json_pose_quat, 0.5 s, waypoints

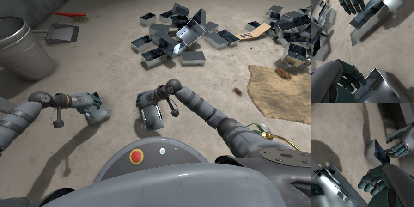R 421 -21 101, 36 4 -93, -14 99 -1, 56, tips 15 4 125, 21 73 125, 4 75 125, -12 74 122, -27 84 109. L 451 277 98, 17 13 -98, -33 94 7, 55, tips 15 -4 124, 21 -73 125, 4 -76 125, -12 -75 121, -27 -76 109. Head -10 60. Camera 118 -11 644, 49 -9 -87, -17 -98 0
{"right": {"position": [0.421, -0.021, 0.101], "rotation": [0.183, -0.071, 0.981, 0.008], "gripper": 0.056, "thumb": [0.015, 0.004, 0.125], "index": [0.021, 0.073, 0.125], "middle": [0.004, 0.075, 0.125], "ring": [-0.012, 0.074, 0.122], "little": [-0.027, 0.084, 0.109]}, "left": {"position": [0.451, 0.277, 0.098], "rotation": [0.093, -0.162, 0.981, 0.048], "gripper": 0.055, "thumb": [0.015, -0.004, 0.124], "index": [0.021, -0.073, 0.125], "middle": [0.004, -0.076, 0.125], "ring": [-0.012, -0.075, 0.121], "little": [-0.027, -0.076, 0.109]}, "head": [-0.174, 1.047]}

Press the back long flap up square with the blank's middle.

{"right": {"position": [0.416, 0.018, 0.091], "rotation": [0.184, -0.072, 0.980, 0.011], "gripper": 0.036, "thumb": [0.015, 0.016, 0.125], "index": [0.021, 0.069, 0.125], "middle": [0.004, 0.069, 0.125], "ring": [-0.012, 0.070, 0.122], "little": [-0.027, 0.073, 0.109]}, "left": {"position": [0.471, 0.336, 0.089], "rotation": [0.129, -0.170, 0.977, 0.024], "gripper": 0.034, "thumb": [0.015, -0.020, 0.125], "index": [0.021, -0.068, 0.125], "middle": [0.004, -0.070, 0.125], "ring": [-0.012, -0.071, 0.121], "little": [-0.027, -0.073, 0.109]}}
